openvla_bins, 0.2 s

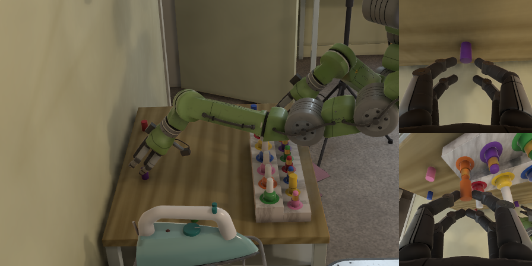R 244 -59 1675, -52 54 67, -47 48 -74, 16, tips 19 -15 146, 18 17 147, -18 6 144, -18 -7 143. L -171 86 1607, -58 63 51, -18 51 -84, 29, tips 18 23 146, 18 -23 147, -18 -22 147, -18 22 147. Base. Camera 946, -5 -85 -52

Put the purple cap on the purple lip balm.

128 138 133 128 128 128 1 128 128 128 128 127 127 128 127 128 128 128 128 128 131 130 128 128 128 60 128 128 128 128 128 128 128 128 128 128 128 128 128 128 128
